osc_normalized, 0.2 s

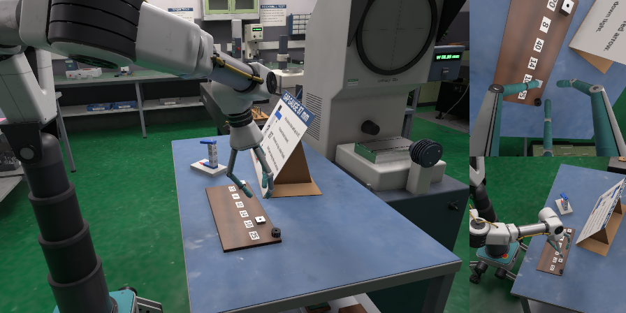R 597 -181 97, 24 3 -97, 97 -10 23, 44, tips 0 -28 200, 24 14 199, -25 14 199. Base. Camera 422 -883 498, 14 91 -38, 99 -17 -3

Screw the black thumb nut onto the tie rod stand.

[0.056, -0.218, -0.086, -0.021, 0.174, -0.054, 0.50, 0.000, 0.000, 0.000, 0.000, 0.000, 0.000, 0.000, 0.000, 0.000, 0.000, 0.000, 0.000]
